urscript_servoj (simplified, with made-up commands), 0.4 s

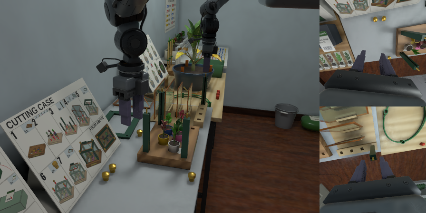R joints 81 87 -122 120 -53 -20 -63, 259 -433 219, 0 0 -100, -1 -100 0, 40. L joints 88 51 -118 108 -62 -10 -56, 410 287 247, 0 0 -100, -35 -94 0, 42. Torso joints 658. Base. Camera 182 961 571, 20 -90 -38, -97 -23 3
right: servoj([1.4168, 1.5176, -2.1345, 2.0987, -0.9318, -0.3482, -1.0939])
right: rq_move(146)
left: servoj([1.5285, 0.8987, -2.0625, 1.8864, -1.0755, -0.1775, -0.9799])
left: rq_move(140)
set_torso([0.658])
set_base([0.000, 0.000, 0.0000])

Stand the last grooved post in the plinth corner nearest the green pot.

right: servoj([1.3379, 1.4470, -2.1673, 2.0203, -0.8085, -0.3559, -1.1075])
set_base([0.000, 0.000, -0.0001])
